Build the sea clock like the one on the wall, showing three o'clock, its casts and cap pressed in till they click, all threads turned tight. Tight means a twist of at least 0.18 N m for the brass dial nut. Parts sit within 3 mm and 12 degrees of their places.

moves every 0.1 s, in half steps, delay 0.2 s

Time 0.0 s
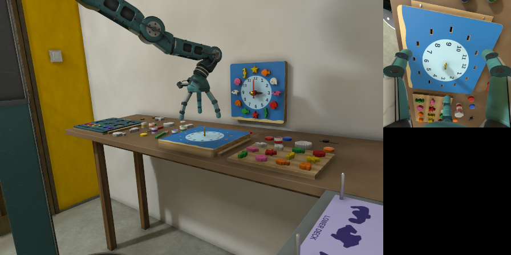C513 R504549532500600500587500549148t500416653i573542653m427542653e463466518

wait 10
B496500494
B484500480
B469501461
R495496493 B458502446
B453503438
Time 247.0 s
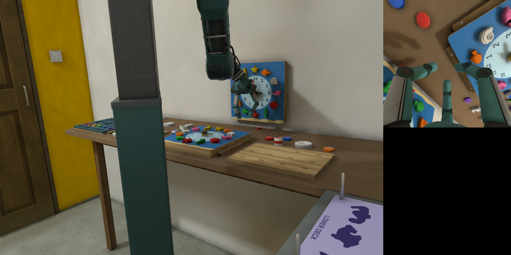C513 R551555548500600500402500517040t500469652i523513652m477514652e522501486

Rt500504500i496498500m504498500
Rt500504500i496498500m504498500
Rt500504500i496497500m504498500
Rt500504500i496497500m504497500
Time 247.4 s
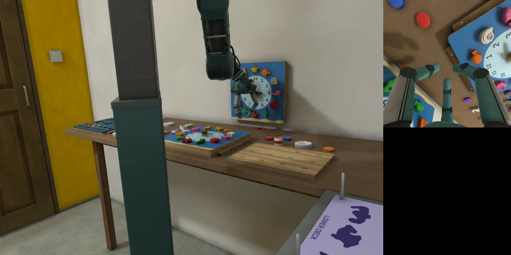C513 R551555548500600500402500517030t500474652i519511652m481511652e522501486

Rt500504500i496497500m504497500
Rt500504500i495497500m504497500
Rt500504500i495497500m505497500
Rt500504500i495497500m505497500
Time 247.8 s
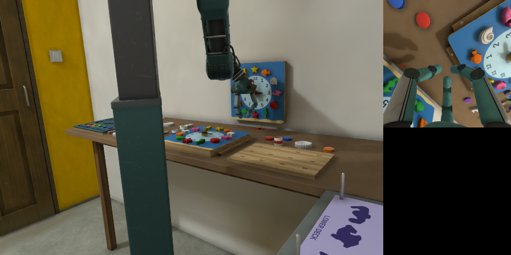C513 R551555548500600500402500517019t500479652i514508653m486508653e522501486

Rt500504501i495497500m505497500
Rt500504501i495497500m505497500
Rt500505500i495497500m505497500
Rt500506500m505497500
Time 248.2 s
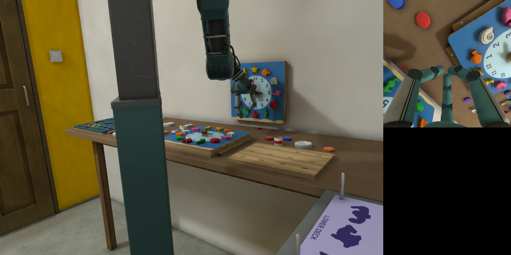C513 R551555548500600500402500517008t500484653i508505653m491505653e522501486

Rt500506499i497498499m504498499
R502502502t500506500
R510506511507496491500t500506499
R517510522516490483500t500502499i495497497m505497497
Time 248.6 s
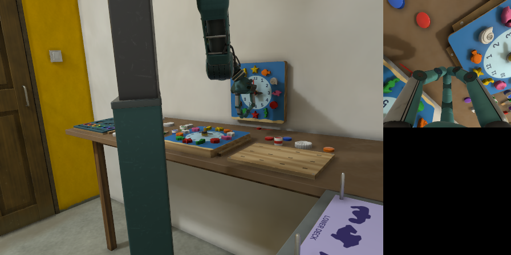C513 R551555548500600500402500517000t500490653i507504654m493504654e522501486

R522516527523486476500t500504498i492496496m508495496
R525516531524486474500
R527518530524484474500t500504498
R527518532524484474500
